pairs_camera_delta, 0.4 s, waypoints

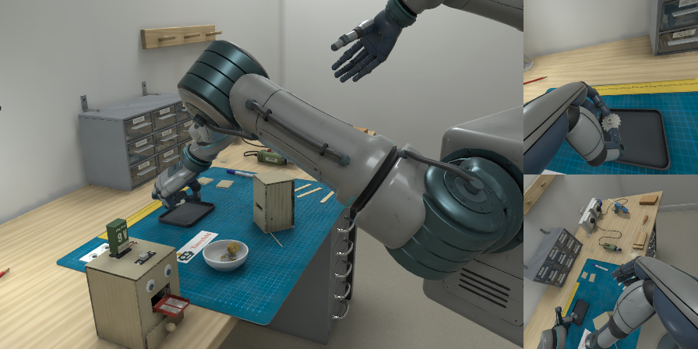R 157 -243 918, -84 54 5, 16 17 97, 93, tips 15 -10 122, 21 103 119, 4 105 123, -13 105 119, -28 101 98. L -186 69 1005, 9 76 64, 99 -14 4, 7, tips 18 -28 104, 18 -67 105, 7 -33 76, -8 -29 69, -17 -31 61. Camera 453, -1 -94 -35

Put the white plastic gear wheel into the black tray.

R: position x=+0 y=+0 z=+0 rotation rx=+0.0 ry=-0.1 rz=+0.0 | L: position x=+10 y=+16 z=+27 rotation rx=+0.5 ry=-1.3 rz=-2.1 grip=-7 thumb thumb_x=-1 thumb_y=-3 thumb_z=-2 index index_x=+1 index_y=+5 index_z=-2 middle middle_x=+0 middle_y=+0 middle_z=-5 ring ring_x=+0 ring_y=+0 ring_z=-5 little little_x=+0 little_y=+0 little_z=-3
